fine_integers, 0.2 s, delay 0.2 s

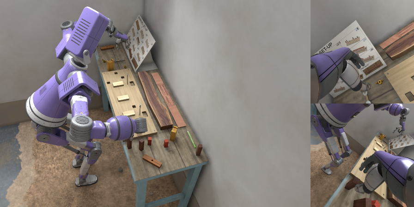R 296 -381 907, -1 0 -100, -11 99 0, 44, tips 15 18 124, 24 76 126, 6 76 125, -10 41 66. L 452 373 971, 0 0 -100, -100 0 0, 54, tips 15 -12 124, 24 -81 125, 6 -81 125, -10 -40 66. Base. Camera 56 -1259 2107, 28 64 -72, 94 -33 7
29603,-38056,90671,1730,-31296,-9,4364,1471,1751,12426,2405,7598,12551,644,7632,12503,-996,4069,6571,45178,37323,97063,-22185,22185,-7,5403,1518,-1205,12425,2357,-8098,12505,596,-8119,12523,-984,-3996,6585,0,0,0

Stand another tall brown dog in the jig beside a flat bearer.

29648,-37890,87072,1525,-31397,-57,3213,1529,2373,12379,2354,7093,12501,641,7151,12453,-994,4069,6582,45188,37315,97061,-22185,22186,-5,5407,1523,-1205,12426,2356,-8115,12506,593,-8124,12519,-984,-4016,6544,-14,-12,0
